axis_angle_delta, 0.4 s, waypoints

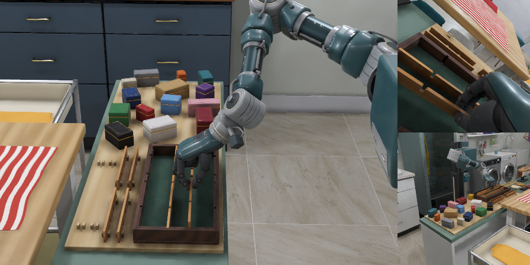R 493 -96 865, 6 -1 -100, 100 1 6, 0, tips 15 40 124, 23 55 125, 6 55 124, -9 40 63, -20 38 55. Base. Camera 442 1108 1647, 3 -88 -47, -100 -3 1

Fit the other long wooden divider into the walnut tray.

position: 0.0 0.0 -0.8; gripper: 0.1; thumb: 0.2 1.8 -0.7; index: -0.2 -0.9 -0.3; middle: -0.1 -0.8 -0.4; ring: 0.0 0.0 0.0; little: 0.1 0.0 0.0
base: 0.0 0.0 0.0
